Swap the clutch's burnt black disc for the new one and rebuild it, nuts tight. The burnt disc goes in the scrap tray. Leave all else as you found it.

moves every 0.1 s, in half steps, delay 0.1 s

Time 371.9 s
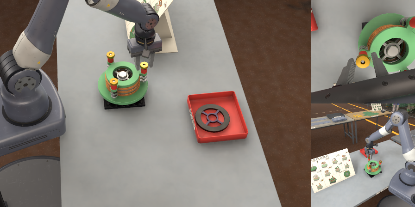C550 R502838571500600500415500447038e450719543

R498498500500392500500
R500498498500392500500
R500498498500392500500
R500500498498394500500
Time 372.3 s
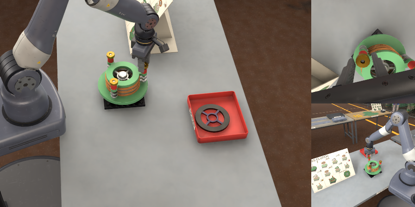C550 R502838571500600500481501402038e450719543

R500500498498392500500
R500498500500392500500
R498498498500392500500
R498500498498392500500
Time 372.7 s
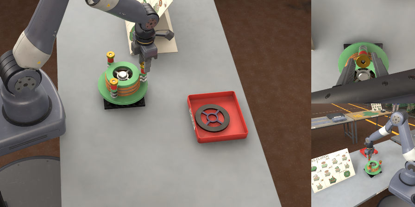C550 R502838571500600500559500419038e450719543

R500500498498392500500
R500498500500392500500
R498498498500392500500
R498498498498390500500
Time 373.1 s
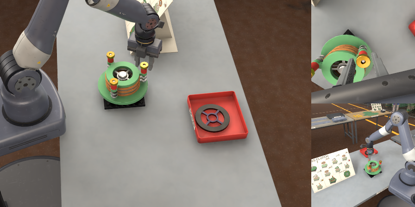C550 R502838571500600500599500489038e450719543

R500500498498392500500
R500500498500392500500
R500498498500394500500
R498498500500394500500
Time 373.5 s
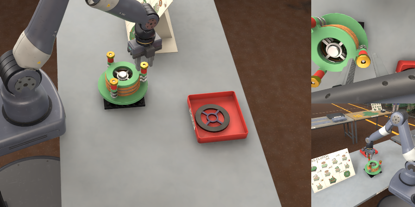C550 R502838571500600500575500566038e450719543

R498500500500394500500
R500500498498394500500
R500498498498392500500
R498498498500402500500
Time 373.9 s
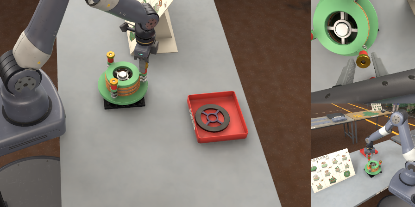C550 R502838571500600500495500600038e450719543

R498498498500442500500
hold
R500500500
R500500498502500500462
